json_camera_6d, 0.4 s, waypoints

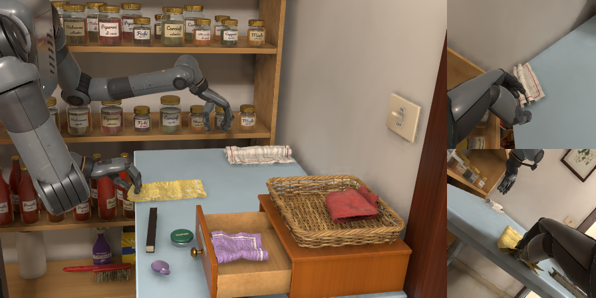R -258 109 1379, 53 73 43, 81 -59 1, 0, tips 16 38 125, 24 52 125, 6 50 126, -13 48 121. L -22 -73 1588, -4 93 35, -96 6 -28, 40, tips 16 -19 123, 26 -75 125, 6 -76 125, -15 -76 121. Base. Camera 630, 4 -93 -36
{"right": {"position": [-0.258, 0.109, 1.379], "rotation": [-0.263, -0.346, 0.901, 0.805, -0.593, 0.008], "gripper": 0.000, "thumb": [0.016, 0.038, 0.125], "index": [0.024, 0.052, 0.125], "middle": [0.006, 0.050, 0.126], "ring": [-0.013, 0.048, 0.121]}, "left": {"position": [-0.022, -0.073, 1.588], "rotation": [0.281, 0.349, -0.894, -0.959, 0.063, -0.277], "gripper": 0.040, "thumb": [0.016, -0.019, 0.123], "index": [0.026, -0.075, 0.125], "middle": [0.006, -0.076, 0.125], "ring": [-0.015, -0.076, 0.121]}, "base": [0.000, 0.000, 0.000]}

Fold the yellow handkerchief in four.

{"right": {"position": [-0.257, 0.105, 1.378], "rotation": [-0.264, -0.342, 0.902, 0.818, -0.575, 0.021], "gripper": 0.000, "thumb": [0.018, 0.054, 0.120], "index": [0.023, 0.042, 0.121], "middle": [0.006, 0.044, 0.123], "ring": [-0.012, 0.048, 0.121]}, "left": {"position": [-0.022, -0.073, 1.588], "rotation": [0.281, 0.349, -0.894, -0.959, 0.063, -0.277], "gripper": 0.041, "thumb": [0.016, -0.019, 0.123], "index": [0.026, -0.075, 0.125], "middle": [0.006, -0.075, 0.125], "ring": [-0.015, -0.075, 0.121]}, "base": [0.000, 0.000, 0.000]}
